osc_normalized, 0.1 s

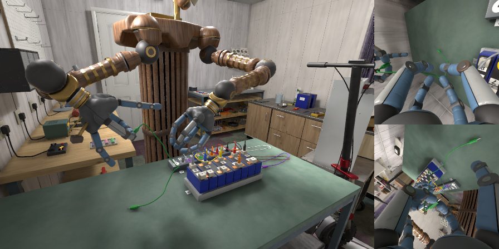R 489 -540 292, 18 69 -70, -97 24 -1, 6, tips 0 -13 162, 115 0 177, 0 13 162, -127 0 173. L 529 -381 222, -18 -69 -71, -56 66 -50, 30, tips 0 25 179, 25 0 179, 0 -24 179, -25 0 179. Base. Camera 1030 -773 529, -71 62 -33, 65 76 1

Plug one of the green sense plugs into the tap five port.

[0.024, 0.089, -0.139, 0.000, 0.000, 0.000, 1.00, 0.000, 0.000, 0.000, 0.000, 0.000, 0.000, 0.000, 0.000, 0.000, 0.000, 0.000, 0.000, 0.000, 0.000, 0.000, 0.000, 0.000, 0.000, 0.70, 0.000, 0.000, 0.000, 0.000, 0.000, 0.000, 0.000, 0.000, 0.000, 0.000, 0.000, 0.000, 0.000, 0.000, 0.000]
